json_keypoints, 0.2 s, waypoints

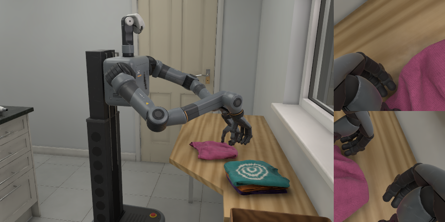R 648 -116 117, -14 -15 -98, 69 70 -20, 30, tips 17 23 123, 26 70 125, 6 70 125, -15 71 121. L 597 48 45, -38 -9 -92, -90 -19 39, 30, tips 17 -24 124, 26 -70 125, 6 -70 124, -15 -71 121. Base. Camera 626 -1461 614, -23 94 -26, 97 24 0
{"right": {"points": [664.5, -98.4, 234.9, 630.3, -133.5, 122.5, 664.9, -98.3, 112.3], "thumb": [16.5, 23.2, 123.5], "index": [25.6, 70.0, 124.5], "middle": [5.6, 70.1, 124.5], "ring": [-14.7, 71.0, 121.0]}, "left": {"points": [642.8, 58.4, 155.1, 574.8, 42.8, 54.3, 619.9, 52.3, 34.8], "thumb": [16.6, -23.6, 123.6], "index": [25.6, -70.3, 124.7], "middle": [5.6, -69.8, 124.4], "ring": [-14.7, -70.6, 120.8]}, "base": [0.0, 0.0, 0.000]}

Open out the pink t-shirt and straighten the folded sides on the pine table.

{"right": {"points": [664.6, -98.4, 234.9, 630.4, -133.4, 122.5, 664.8, -98.4, 112.3], "thumb": [16.4, 23.3, 123.5], "index": [25.7, 69.9, 124.6], "middle": [5.6, 70.0, 124.6], "ring": [-14.8, 70.9, 121.1]}, "left": {"points": [643.0, 58.9, 150.2, 574.9, 43.3, 49.3, 620.3, 52.8, 29.8], "thumb": [16.5, -23.8, 123.6], "index": [25.8, -70.7, 124.7], "middle": [5.6, -70.2, 124.5], "ring": [-14.8, -71.0, 120.9]}}
